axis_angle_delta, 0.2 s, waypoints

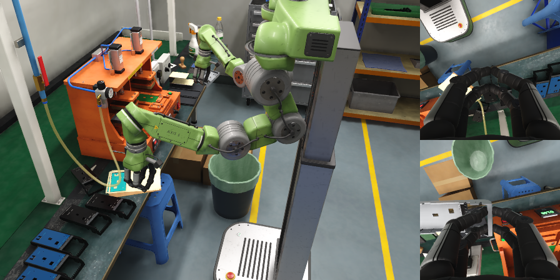R 444 -483 184, 12 -1 -99, 20 98 1, 1, tips 18 -8 145, 18 9 145, -18 9 145, -18 -9 145. L 431 342 217, 0 0 -100, 34 94 0, 0, tips 18 8 146, 18 -5 146, -18 -6 146, -18 7 146. Base. Camera 37 1121 1010, 17 -79 -58, -97 -23 2

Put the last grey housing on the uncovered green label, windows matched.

right position: -0.4 3.5 0.4; rotation: -0.08 0.08 0.99 22.6; gripper: 0.0; thumb: 0.0 2.3 -1.4; index: 0.0 -3.2 -2.0; middle: 0.0 -3.2 -2.0; ring: 0.0 3.2 -2.0
left position: 0.0 0.0 0.0; rotation: -0.72 -0.70 -0.03 0.1; thumb: 0.0 -0.2 -0.1; index: 0.0 0.4 -0.1; middle: 0.0 0.3 -0.2; ring: 0.0 -0.3 -0.2
base: 0.0 0.0 0.0
